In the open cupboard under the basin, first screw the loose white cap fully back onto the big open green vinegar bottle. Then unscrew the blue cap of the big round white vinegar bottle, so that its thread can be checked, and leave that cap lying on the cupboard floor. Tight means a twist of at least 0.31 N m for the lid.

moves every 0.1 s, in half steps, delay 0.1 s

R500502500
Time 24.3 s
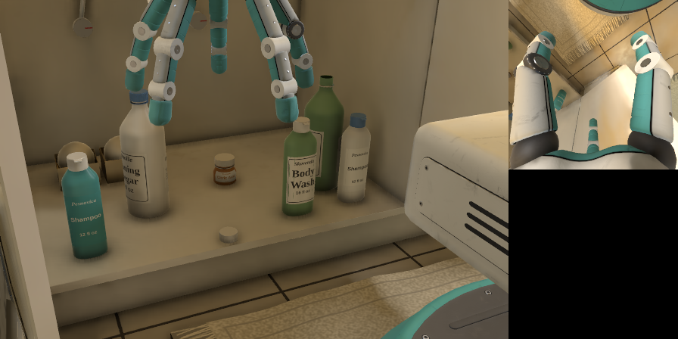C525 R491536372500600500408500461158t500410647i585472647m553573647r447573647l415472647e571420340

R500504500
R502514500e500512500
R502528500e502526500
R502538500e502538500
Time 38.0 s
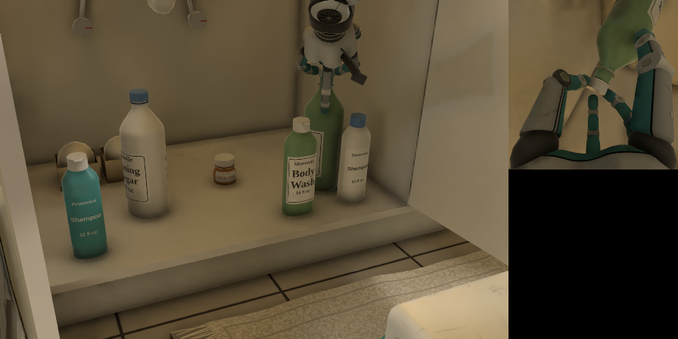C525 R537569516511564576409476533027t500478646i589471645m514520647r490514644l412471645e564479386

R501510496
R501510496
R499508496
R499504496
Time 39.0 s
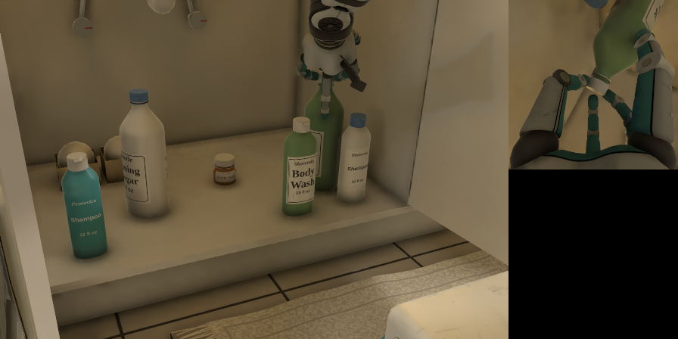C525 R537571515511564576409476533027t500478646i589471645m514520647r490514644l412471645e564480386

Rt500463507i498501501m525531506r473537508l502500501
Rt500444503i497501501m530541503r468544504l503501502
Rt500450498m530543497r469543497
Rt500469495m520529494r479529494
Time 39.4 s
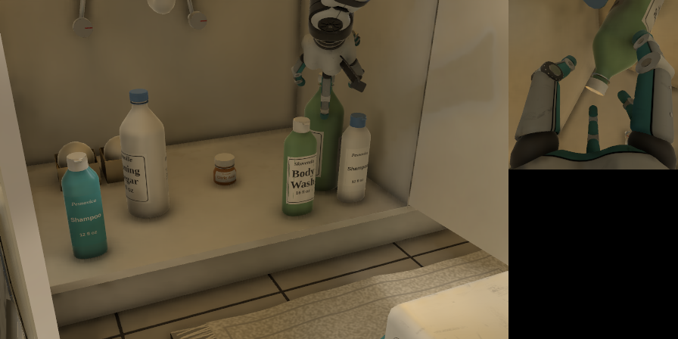C525 R537571515511564576409476533126t500427652i586472646m542557652r459557652l414472646e564480386

Rt500483495
Rt500492497
Rt500495498
Rm500501499
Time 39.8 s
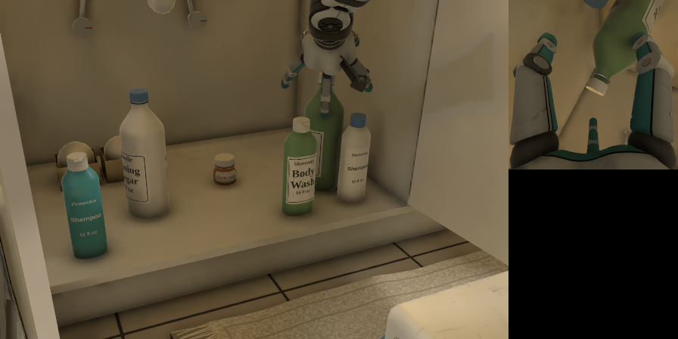C525 R537571515511564576409476533158t500410647i586472646m553572647r447572647l414472647e564480386

R502504498498500500500t500502500i497501500m498498499r501498499l503501500
R501510496492498501500t500503500
R501518494486494502500t500504500i497501500
R501524494482492501500t500501500m499499500r501499500l501500500
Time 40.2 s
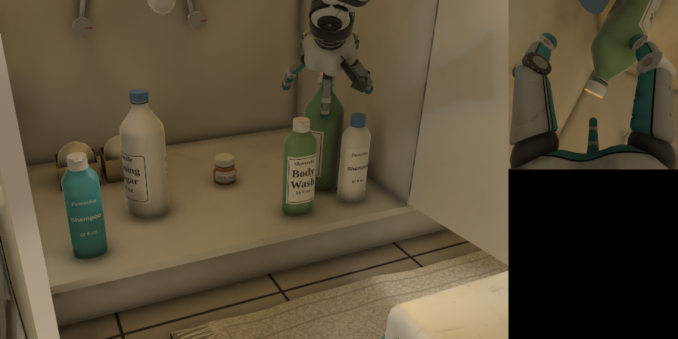C525 R537574514508570571408478532157t500414647i582473647m551570647r449570646l418473647e565480387

R501528494478492501500t500507502i489504503m493491503r507491503l511503503
R501528494476490501500t500500499i499500500m499499500r501499500l501500500
R499526496478488501500t500503499i497501499m498497499r502497499l502501499
R500524498478488501500t500502499i499500498m500499498r501499498l500500498
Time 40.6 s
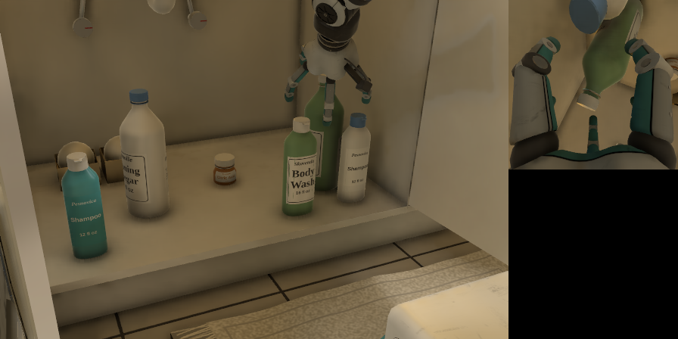C525 R537579513504580560406482529149t500416647i578475647m548566647r452566647l422474648e566482390

R502522500478488501500t500504500m498498499r502498499l502501499
R502522500478488501500t500504500i496501500m497496500r503496500l504501500
R500520502478488499500t500504500i495502500m497496500r503496500l504502500
R501520504478488499500i495502500m497496500r503496500l504502500
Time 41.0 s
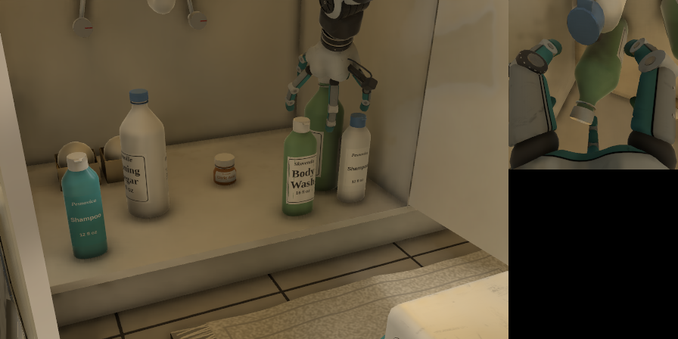C525 R537584513498590544404487523138t500422647i573476646m545562646r455562646l426476647e566487395

R501520504478490499500t500503500i495502500m497496500r503496500l504501500
R501524506478494499500t500503500i495501500m497496500r503496500l504501500
R499526510480496499500t500506500i493502500m496494500r504494500l507502500
R500522512484498498500t500508500l509503500
